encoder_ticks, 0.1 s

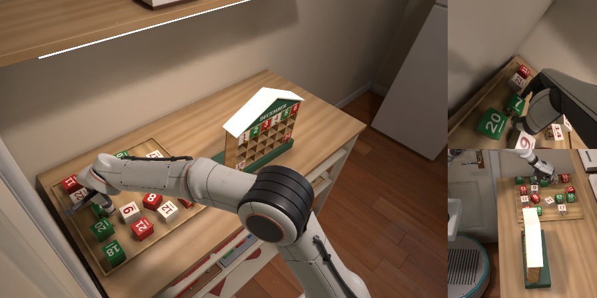R joints -27 31 86 -37 35 27, 727 299 47, 2 -8 -100, 99 17 1, 35, tips 22 27 176, 22 106 178, 9 62 106, -14 57 94, -31 56 85. Torso joints 448. Base. Camera 89 345 852, 55 -44 -71, -58 -81 6
1739,2400,3030,1623,2449,2359,35,22,27,176,22,106,178,9,62,106,-14,57,94,-31,56,85,448,0,0,2048

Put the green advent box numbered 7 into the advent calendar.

1739,2400,3030,1622,2447,2360,34,22,29,176,21,105,178,9,62,105,-14,57,94,-30,56,84,448,0,0,2048
